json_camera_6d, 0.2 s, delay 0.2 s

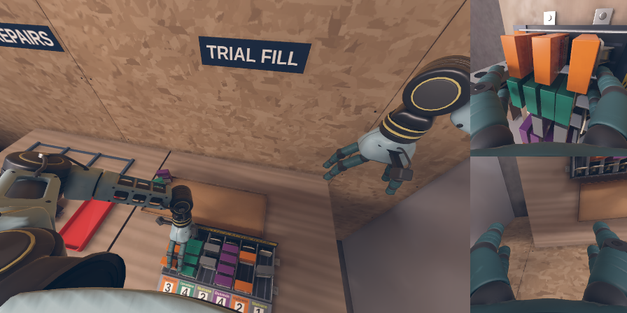R 288 47 414, 0 66 75, -95 -22 20, 112, tips 19 -66 131, 19 66 131, -19 66 131, -19 -66 131. L -181 326 623, -9 89 44, 20 -42 89, 112, tips 19 68 130, 19 -66 131, -19 -66 131, -19 66 131. Base. Head 17 49. Camera 785, 0 -66 -75
{"right": {"position": [0.288, 0.047, 0.414], "rotation": [-0.297, 0.717, -0.631, -0.955, -0.223, 0.196], "gripper": 0.112, "thumb": [0.019, -0.066, 0.131], "index": [0.019, 0.066, 0.131], "middle": [-0.019, 0.066, 0.131], "ring": [-0.019, -0.066, 0.131]}, "left": {"position": [-0.181, 0.326, 0.623], "rotation": [-0.976, -0.166, 0.139, 0.198, -0.421, 0.885], "gripper": 0.112, "thumb": [0.019, 0.068, 0.130], "index": [0.019, -0.066, 0.131], "middle": [-0.019, -0.066, 0.131], "ring": [-0.019, 0.066, 0.131]}, "base": [0.000, 0.000, 0.000], "head": [0.301, 0.849]}

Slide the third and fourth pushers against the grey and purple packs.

{"right": {"position": [0.288, 0.047, 0.413], "rotation": [-0.297, 0.717, -0.630, -0.955, -0.223, 0.196], "gripper": 0.112, "thumb": [0.019, -0.066, 0.131], "index": [0.019, 0.066, 0.131], "middle": [-0.019, 0.066, 0.131], "ring": [-0.019, -0.066, 0.131]}, "left": {"position": [-0.176, 0.313, 0.611], "rotation": [-0.978, -0.160, 0.135, 0.191, -0.418, 0.888], "gripper": 0.112, "thumb": [0.019, 0.065, 0.131], "index": [0.019, -0.066, 0.131], "middle": [-0.019, -0.066, 0.131], "ring": [-0.019, 0.066, 0.131]}, "base": [0.000, 0.000, 0.000], "head": [0.301, 0.849]}
